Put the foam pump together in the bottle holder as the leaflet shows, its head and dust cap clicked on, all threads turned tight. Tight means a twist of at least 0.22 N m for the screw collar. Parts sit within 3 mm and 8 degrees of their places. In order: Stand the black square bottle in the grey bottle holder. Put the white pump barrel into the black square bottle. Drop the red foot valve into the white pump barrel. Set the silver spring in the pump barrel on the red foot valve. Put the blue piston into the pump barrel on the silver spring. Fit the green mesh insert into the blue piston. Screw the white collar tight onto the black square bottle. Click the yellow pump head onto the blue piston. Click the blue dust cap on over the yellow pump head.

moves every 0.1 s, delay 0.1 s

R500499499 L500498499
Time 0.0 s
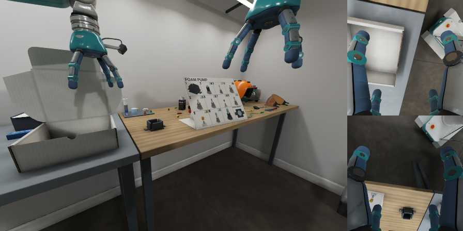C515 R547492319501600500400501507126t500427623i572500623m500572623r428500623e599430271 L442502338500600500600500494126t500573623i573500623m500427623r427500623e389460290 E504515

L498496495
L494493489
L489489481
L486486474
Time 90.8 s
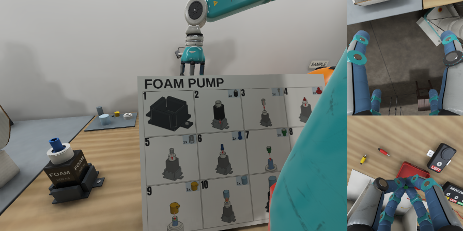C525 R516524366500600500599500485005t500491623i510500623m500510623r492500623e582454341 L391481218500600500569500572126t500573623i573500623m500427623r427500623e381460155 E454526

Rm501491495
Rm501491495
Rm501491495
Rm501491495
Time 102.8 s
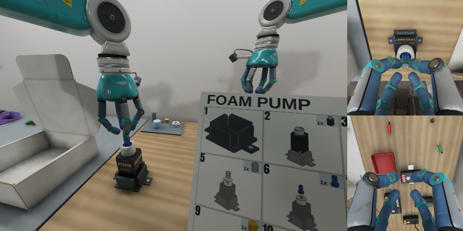C520 R571518354500600500587500550030t500479623i522500623m500522623r478500623e620459302 L467533316500600499583501555023t500518623i518500623m500482623r482500623e416471267 E476521

L472473482t500502500
L463477477
L458483474
L457487473500500500500
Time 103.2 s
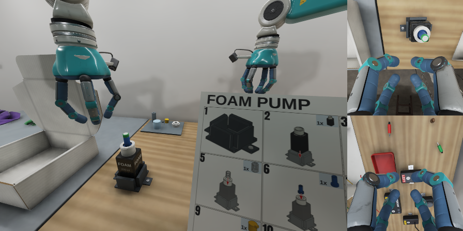C520 R571518354500600500587500549030t500479623i522500623m500522623r478500623e620459302 L454523308500600500583500556029t500521623i521500623m500479623r479500623e403464261 E476521

L457488473
L458488474e464490467
L458488474
L460488475
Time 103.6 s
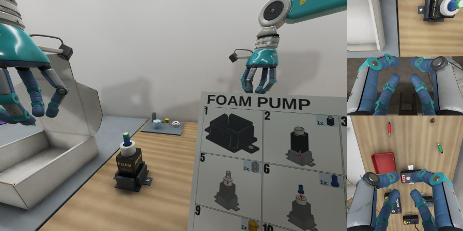C520 R571518354500600500587500550030t500479623i522500623m500522623r478500623e620459302 L433517295500600500583500555030t500521623i521500623m500478623r479500623e383459244 E476521

L465489478
L471490482500500500500
L479492486
L485493490
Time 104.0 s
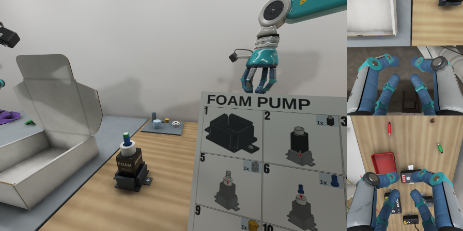C520 R571518354500600500587500549030t500479623i522500623m500522623r478500623e620459302 L420514287500600500583500555030t500521623i521500623m500478623r479500623e374457232 E476521

L492496494
hold
hold
hold
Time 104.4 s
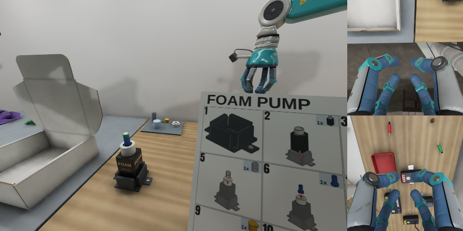C520 R571518354500600500587500550030t500479623i522500623m500522623r478500623e620459302 L418513286500600500583500555030t500521623i521500623m500478623r479500623e373457229 E476521

B500500503
B500500510
L500498499 B499500522
B499501535
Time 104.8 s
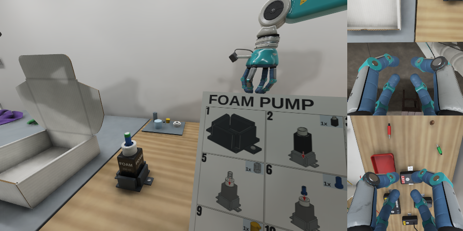C520 R571518354500600500587500549030t500479623i522500623m500522623r478500623e620459301 L418513286500600500583500556030t500521623i521500623m500478623r479500623e373457229 E476521

R499498498500499500500 B499502546
L499499500 B499503554
B498504562
R499499500 L500499499 B498505570
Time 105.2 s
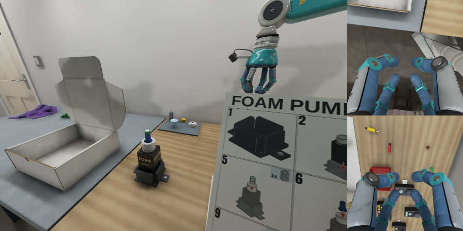C520 R570518354500600500586500550030t500479623i522500623m500522623r478500623e620459302 L417513286500600500583500556030t500521623i521500623m500478623r479500623e373457229 E476521

L500499498 B498508574
R499499501 B498510577
B498512579
B498514579
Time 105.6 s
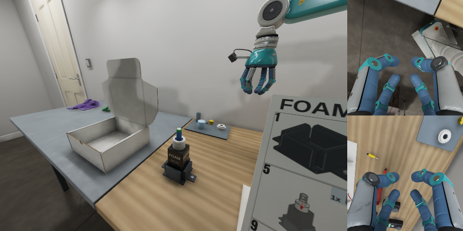C520 R570518355500600500586500550030t500479623i522500623m500522623r478500623e622459298 L417513286500600500583500556030t500521623i521500623m500478623r479500623e373457233 E476521

B498517572
B497520567
B497522561
B497525554
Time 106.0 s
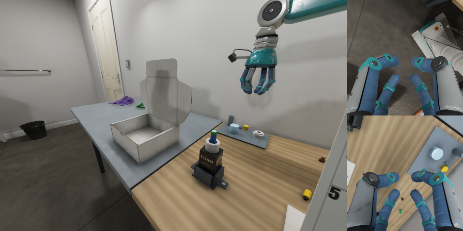C520 R570518355500600500586500550030t500479623i522500623m500522623r478500623e622459300 L417513286500600500583500555030t500521623i521500623m500478623r479500623e373457232 E476521

B497527544
R500499499 B497529533
B497530523
L501498500 B496531511
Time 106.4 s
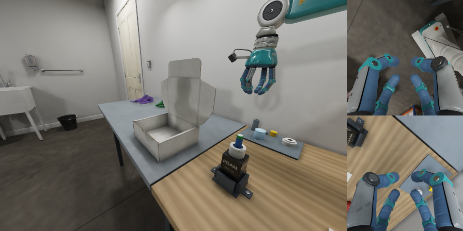C520 R570518354500600500586500550030t500479623i522500623m500522623r478500623e621459301 L417513286500600500583500556030t500521623i521500623m500478623r479500623e373457230 E476521

R502498499
hold
hold
hold
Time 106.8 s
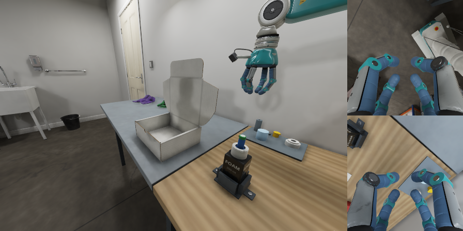C520 R570518354500600500586500550030t500479623i522500623m500522623r478500623e620459302 L417512286500600500583500556030t500521623i521500623m500478623r479500623e372457229 E476521

B500500500 E497501
E481505
E454512
R498498499 L500498497 E428519
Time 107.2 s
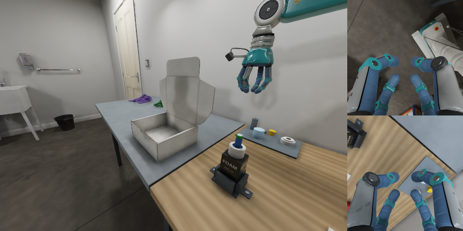C521 R565518357500600500584500554030t500479623i522500623m500522623r478500623e617458306 L415512283500600500581500559030t500521623i521500623m500478623r479500623e373456224 E474521

L500497495 E420521
E435517
R501500501 L500500501
L500500501
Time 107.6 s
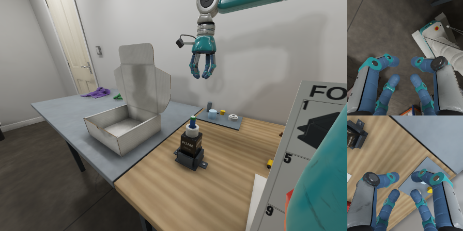C525 R523516371500600500564500576030t500479623i522500623m500522623r478500623e587457339 L402510255500600500560500580030t500521623i521500623m500478623r479500623e379455186 E456526

hold
R503498498 L502498500
hold
hold
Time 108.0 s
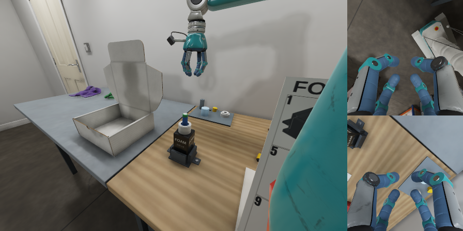C526 R518515372500600500562500579030t500479623i522500623m500522623r478500623e584457342 L402510252500600500557500582030t500521623i521500623m500478623r479500623e381455183 E454526

hold
R504494501t500491500i508500500m500509500r491500500
R510491503500499500500t500484500i516500500m500516500r484500500
R519501507500498500500
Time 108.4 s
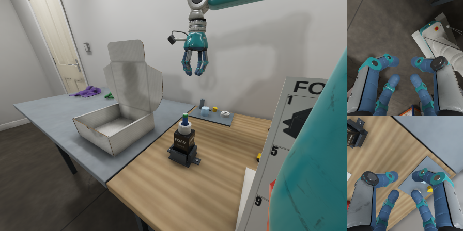C526 R519514372500600500562500579038t500474623i526500623m500525623r475500623e584456341 L402510252500600500557500582030t500521623i521500623m500478623r479500623e381454183 E454526

R527515510500497500500
R534524514500496500500t500497500i504500500m500504500
R537528515501495500500
R538530515501494500500
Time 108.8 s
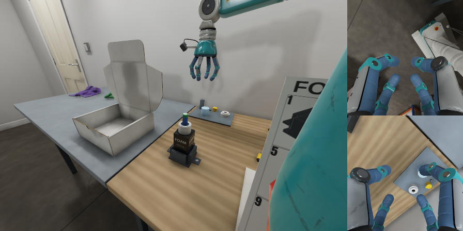C526 R534523378500600500557500582061t500463623i537500623m500537623r463500623e592457337 L402510252500600500557500582030t500521623i521500623m500478623r479500623e381454183 E454526

R539530515500494500500
R539530516500494500500
R538530516500494500500
R538531515500494500500
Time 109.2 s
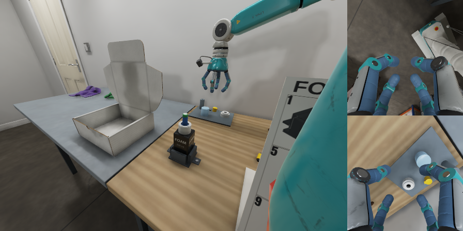C526 R548535384500600500550500587061t500463623i538500623m500537623r462500623e596458335 L402510252500600500557500582030t500521623i521500623m500478623r479500623e381454183 E454526

R537531515501494500500
R535532514501494500500
R531533512500495500500
R523532509500496500500
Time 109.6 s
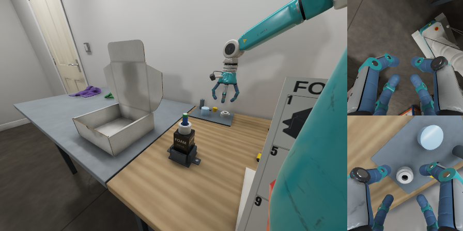C526 R564550391500600500542500591061t500463623i538500623m500537623r462500623e597461335 L402510252500600500557500582030t500521623i521500623m500478623r479500623e381454183 E454526

R515529506501497500500
R509524503501498500500
R504518501500499500500
R501509500
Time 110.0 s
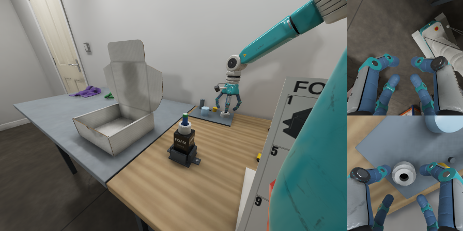C526 R570563393500600500538500593061t500463623i538500623m500537623r462500623e595469338 L402510252500600500557500582030t500521623i521500623m500478623r479500623e381454183 E454526

hold
hold
R499506498t500504500i496500500m500496500r505500500e496500502
R499514497t500505500i495500500m500495500
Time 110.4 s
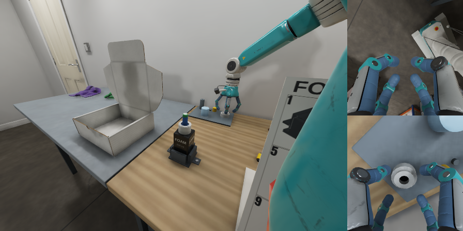C526 R570564393500600500538500593061t500463623i537500623m500537623r462500623e595469338 L402510252500600500557500582030t500521623i521500623m500478623r479500623e381454183 E454526

R499516498t500505500r505500500
R500514499t500505500i495500500m500495500r506500500
R500507499t500505500i496500500m500495500r506500500
Rt500505500i496500500m500495500r506500500
